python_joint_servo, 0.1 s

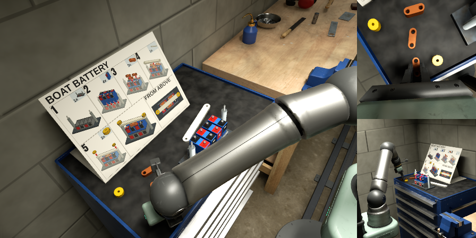R joints -41 41 16 76 -30 62 91, 491 448 976, 26 -11 -96, -41 -91 -1, 17. Torso joints 505. Camera 269 608 1603, 47 -51 -72, -78 -63 -7
arm.servo_j([-0.707, 0.724, 0.280, 1.332, -0.531, 1.088, 1.586])
arm.gripper.move(0.017)
torso.move(0.505)

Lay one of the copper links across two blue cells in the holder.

arm.servo_j([-0.707, 0.718, 0.281, 1.328, -0.528, 1.097, 1.581])
arm.gripper.move(0.000)
